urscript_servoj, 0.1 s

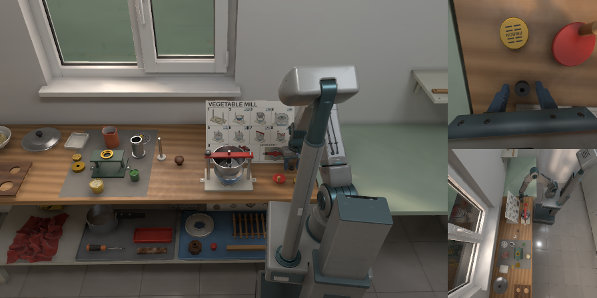R joints -15 44 -2 114 5 22 -6, 502 102 16, -1 0 -100, -26 97 1, 48. Torso joints 497. Base. Camera -811 312 1272, 74 7 -67, 10 -99 1
servoj([-0.2558, 0.7747, -0.0383, 1.9963, 0.0859, 0.3804, -0.1117])
rq_move(143)
set_torso([0.497])
set_base([0.000, 0.000, 0.0000])

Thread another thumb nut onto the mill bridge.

servoj([-0.2573, 0.7730, -0.0401, 2.0001, 0.0853, 0.3740, -0.1109])
set_base([0.000, 0.000, 0.0003])
